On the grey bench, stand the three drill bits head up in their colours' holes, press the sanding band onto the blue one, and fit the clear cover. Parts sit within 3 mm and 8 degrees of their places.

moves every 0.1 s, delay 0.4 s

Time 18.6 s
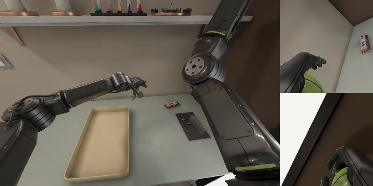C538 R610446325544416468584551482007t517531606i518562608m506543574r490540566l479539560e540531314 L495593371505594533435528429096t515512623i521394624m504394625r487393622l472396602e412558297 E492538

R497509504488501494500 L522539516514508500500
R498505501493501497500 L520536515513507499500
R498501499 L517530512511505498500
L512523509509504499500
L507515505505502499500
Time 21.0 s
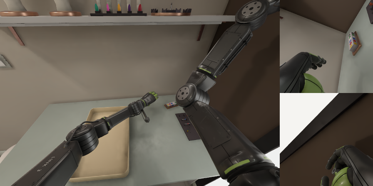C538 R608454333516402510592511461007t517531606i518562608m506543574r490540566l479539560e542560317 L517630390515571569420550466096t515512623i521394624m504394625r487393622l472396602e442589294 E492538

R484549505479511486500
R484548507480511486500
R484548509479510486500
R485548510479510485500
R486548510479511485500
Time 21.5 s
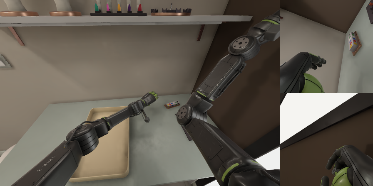C538 R602469335502405531587486452007t517531606i518562608m506543574r490540566l479539560e548585311 L517630390515571569420550466096t515512623i521394624m504394625r487393622l472396602e442589294 E492538

R486547511479510485500
R486548511479509484500
R486549511479509483500
R487549511480509483500
R486548511480508482500
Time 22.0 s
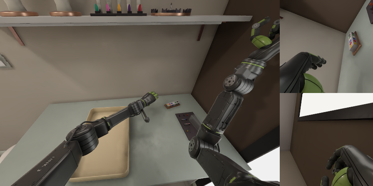C538 R594497342489426566568446450007t517531606i518562608m506543574r490540566l479539560e561612290 L517630390515571569420550466096t515512623i521394624m504394625r487393622l472396602e442589294 E492538

R486548510480507482500
R486548509480506482500
R486548508480504482500
R486549507480504481500
R486549506480503481500
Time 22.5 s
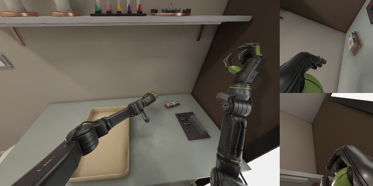C538 R587525350487461591539414468007t517531606i518562608m506543574r490540566l479539560e576623264 L517630390515571569420550466096t515512623i521394624m504394625r487393622l472396602e442589294 E492538

R486549504481502481500
R486550502481502481500
R486551500480501480500
R486552497480501479500
R488552495480500479500
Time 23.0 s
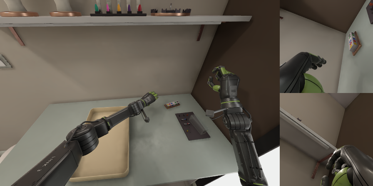C538 R580557356491505599501400505007t517531606i518562608m506543574r490540566l479539560e590620244 L517630390515571569420550466096t515512623i521394624m504394625r487393622l472396602e442589294 E492538

R489551493481500480500
R490549490481499480500
R492549487481499479500e525469501
R494548485481499479500
R496545482482499480500
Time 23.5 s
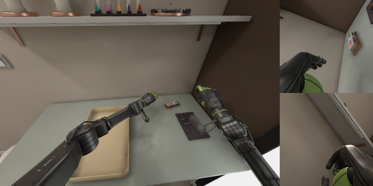C538 R573587356502542591467415540007t517531606i518562608m506543574r490540566l479539560e604609234 L517630390515571569420550466096t515512623i521394624m504394625r487393622l472396602e442589294 E492538

R498542481482499480500
R501541480482498480500
R503539481482498480500
R504533483484498483500
R504526487487498487500
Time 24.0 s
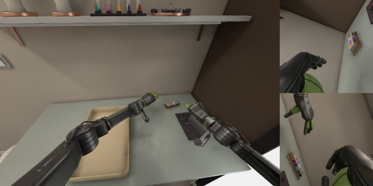C538 R571612350520564574442447562007t517531606i518562608m506543574r490540566l479539560e615594235 L517630390515571569420550466096t515512623i521394624m504394625r487393622l472396602e442589294 E492538

R502517492492498492500
R501510495495498496500
R500504497497499498500
R499501499
R499500499
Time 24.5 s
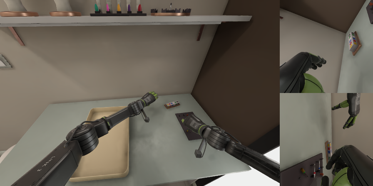C538 R573633340542573553429490570007t517531606i518562608m506543574r490540566l479539560e620585243 L517630390515571569420550466096t515512623i521394624m504394625r487393622l472396602e442588294 E492538

hold
hold
R499498499
hold
hold
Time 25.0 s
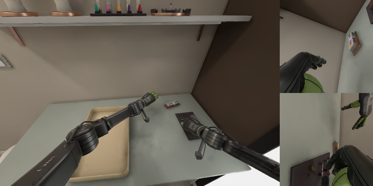C538 R574638339546574549427500569007t517531606i518562608m506543574r490540566l479539560e620585245 L517630390515571569420550466096t515512623i521394624m504394625r487393622l472396602e442589294 E492538

R499498500
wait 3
R500502501500499500500
R501507503
R502513505500498500500
R502517506500498500500
R501515505
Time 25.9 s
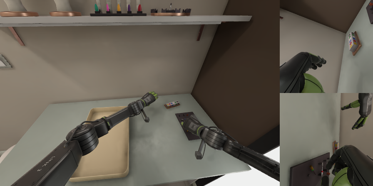C538 R574638339546574549427500569007t517531606i518562608m506543574r490540566l479539560e620585245 L517630390515571569420550466096t515512623i521394624m504394625r487393622l472396602e442589294 E492538

R500511502500499500500
R500507499
R500503499
hold
hold
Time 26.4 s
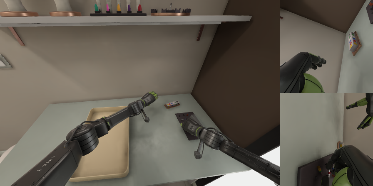C538 R575645342545574550426500567007t517531606i518562608m506543574r490540566l479539560e618589245 L517630390515571569420550466096t515512623i521394624m504394625r487393622l472396602e442589294 E492538

hold
hold
R499500500t500505501i500496501
Rt500505500
Ri500496500
R501500499500500500500i501495500
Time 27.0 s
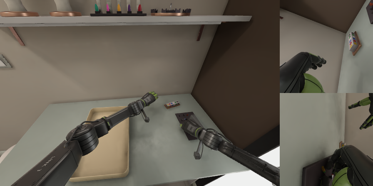C538 R575647342544574550425500566007t517531606i518562607m506543574r490540566l479539560e617590245 L517630390515571569420550466096t515512623i521394624m504394625r487393622l472396602e442589294 E492538

Rt500501500
R501500498t500501500i500495500
Rt500497500i500495500
Rt500496500i500495500
Rt500498500i500497499
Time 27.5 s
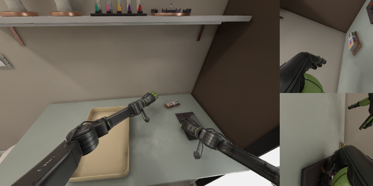C538 R575647343544574550425499566000t517536606i518558608m506543574r490540566l479539560e617590245 L517630390515571569420550466096t515512623i521394624m504394625r487393622l472396602e442589294 E492538

Rt500502499m500500499r500500499l500500499
Rm500500497r500500497l500500498
Ri500498499l500500497
Rt500502500m500500497r500500497
Rr500501498l500500498
hold
Rm500500499
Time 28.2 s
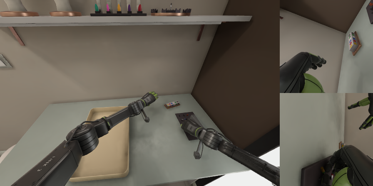C538 R575647342544574550425499566000t517536606i519555608m506543573r490540565l479539559e617590245 L517630390515571569420550466096t515512623i521394624m504394625r487393622l472396602e442589294 E492538

Ri500498499
R500499498
R500498498
R500494499t500501500
R499489499i500499500
R499484499
R499482499i500499500
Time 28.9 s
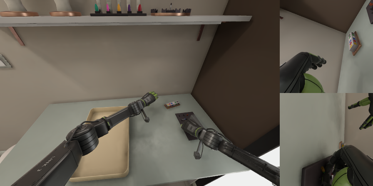C538 R575647342544575550425500566000t517537606i519554607m506543569r490541562l479540556e617590245 L517630390515571569420550466096t515512623i521394624m504394625r487393622l472396602e442589294 E492538

R499484500
R499489499t500501500i500499500
R499494499
R499497499i500499500
hold
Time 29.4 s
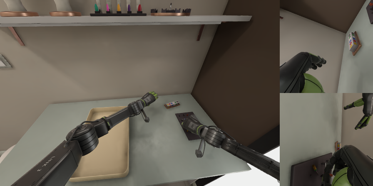C538 R575641342544574550425500566000t517538606i519552607m506543569r490541562l479539556e619586246 L517630390515571569420550466096t515512623i521394624m504394625r487393622l472396602e442589294 E492538

hold
R498500498500502501500
R498502497499503502500t500498500i499504500m500500502r500500502l500500502
R497504496498506503500t500494501i499508500m500500504r500499503l501499502
R496506496497508504500t500494501i499509501m500500505r500499503l500500503
R494507495496508505500m500500502r500500502
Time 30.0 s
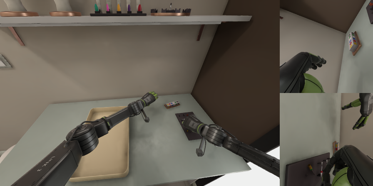C538 R575639342544575550425500566000t517539606i519552607m506543569r490541562l479539556e620584247 L517630390515571569420550466096t515512623i521394624m504394625r487393622l472396602e442589294 E492538

R495508495496508504500t500498500m500500502r500500502
R496508495497508504500i500501500m500500501
R497508496498506503500
R499507497
R499506499499501500500
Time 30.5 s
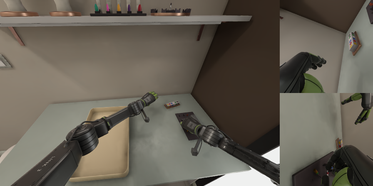C538 R573642341544579542433498574004t517533607i518561608m506543574r490540565l479539559e617590246 L517630390515571569420550466096t515512623i521394624m504394625r487393622l472396602e442589294 E492538

R499504499
hold
hold
hold
Rt500505500i500495500
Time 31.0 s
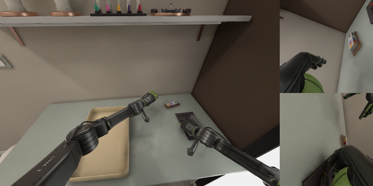C538 R572647339544583535440499580005t517532606i518562608m506543575r490540566l478539559e614595246 L517630390515571569420550466096t515512623i521394624m504394625r487393622l472396602e442589294 E492538

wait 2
Ri501495500
Rt500496500i500495500
Ri500495500
Rt500498500i500499500
Rt501502499i501498498m500500498r500500498l501500499
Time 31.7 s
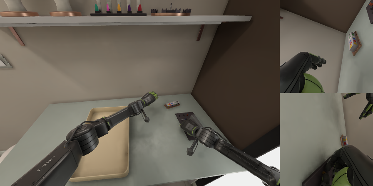C538 R572647339544583535440499580000t517537606i518558608m506543575r490540566l478539559e614595246 L517630390515571569420550466096t515512623i521394624m504394625r487393622l472396602e442589294 E492538

Rt501503499m500500497r500500497l501500498
Rt500503499m500500497l500500497
Rm500500497r500500497
Rt500501500m500500497l500501498
Rr500501498
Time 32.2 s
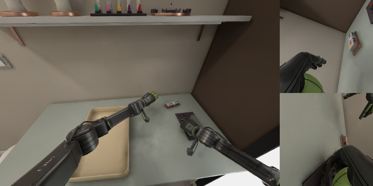C538 R572647339544583535440499580000t517534606i519555608m506543574r490540566l479539559e614595246 L517630390515571569420550466096t515512623i521394624m504394625r487393622l472396602e442589294 E492538

Ri500498500
hold
Rt500501500
Rm500501499
hold
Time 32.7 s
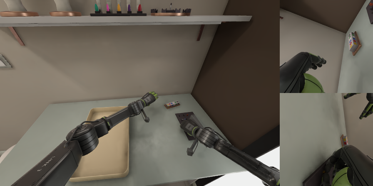C538 R572647339544583535440499580000t518537606i519554607m507543569r490541561l479540555e614595246 L517630390515571569420550466096t515512623i521394624m504394625r487393622l472396602e442589294 E492538

R500499499
R500497499
R500493499
R500489499i500498499
R499485499t500502499
R499483499
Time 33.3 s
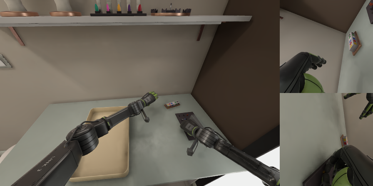C538 R572647339544583534440499580000t518537606i519554607m507544568r490541561l479540555e614595246 L517630390515571569420550466096t515512623i521394624m504394625r487393622l472396602e442589294 E492538

R499484500
R499488500
R499492499
hold
hold
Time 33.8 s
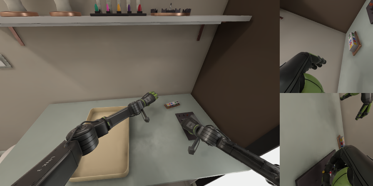C538 R572642339544583535440499580000t518537606i519553607m507544568r490541561l479540555e616592247 L517630390515571569420550466096t515512623i521394624m504394625r487393622l472396602e442589294 E492538

hold
R499496502500501501500
R499493505500502503500
R499489510500504507500
R499486515499506511500
R499485522499509516500
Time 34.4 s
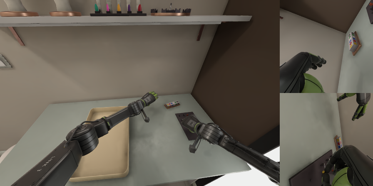C538 R572639339544583535440499580000t518537606i519553607m507544568r490541561l479540555e617590247 L517630390515571569420550466096t515512623i521394624m504394625r487393622l472396602e442589294 E492538

R500485527498512520500
R500486529498513523500
R500488530499514523500
R499491529499514523500
R499492529498514523500
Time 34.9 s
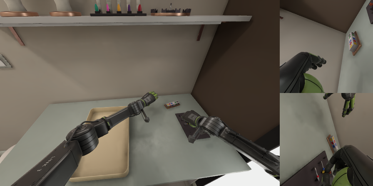C538 R572634346533590530448491585000t517537606i519553607m507544568r490541561l479540555e616591251 L517630390515571569420550466096t515512623i521394624m504394625r487393622l472396602e442589294 E492538

R500493530498513523500
R500495530498514523500
R500496530498514523500
R500497530499514523500
R500497529499514523500
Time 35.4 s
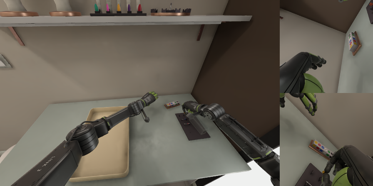C538 R571629360502597522475479594000t517537606i519553607m507544568r490541561l479540555e609598260 L517630390515571569420550466096t515512623i521394624m504394625r487393622l472396602e442589294 E492538

R499499528498514522500
R499500529498514522500
R499502529499514523500
R499505528498514523500
R499507526498514522500
